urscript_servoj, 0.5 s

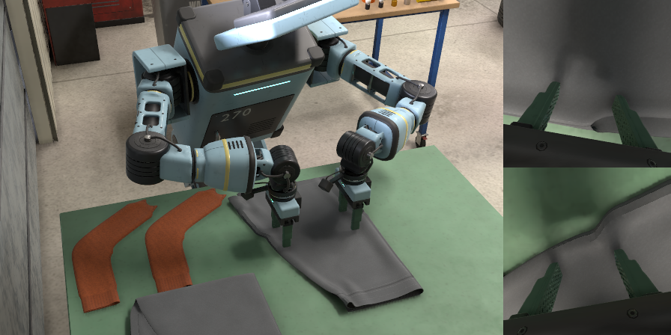R joints 123 30 -97 103 90 -83 -9, 496 -111 27, 1 0 -100, -99 15 -1, 65. L joints 114 23 -84 94 83 -93 -28, 521 74 30, 1 1 -100, -99 15 -1, 65. Torso joints 351. Base. Camera 1529 -704 1091, -73 36 -59, 45 90 0
servoj([2.1434, 0.5293, -1.6925, 1.8034, 1.5655, -1.4557, -0.1521]) # right
rq_move(104) # right
servoj([1.9834, 0.3952, -1.4739, 1.6392, 1.4461, -1.6282, -0.4903]) # left
rq_move(105) # left
set_torso([0.351])
set_base([0.000, 0.000, 0.0000])

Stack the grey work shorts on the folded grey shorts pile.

servoj([2.1232, 0.5192, -1.7030, 1.7909, 1.5474, -1.4478, -0.1523]) # right
servoj([1.9654, 0.3970, -1.4823, 1.6358, 1.4290, -1.6130, -0.4952]) # left
set_base([0.000, 0.000, 0.0002])
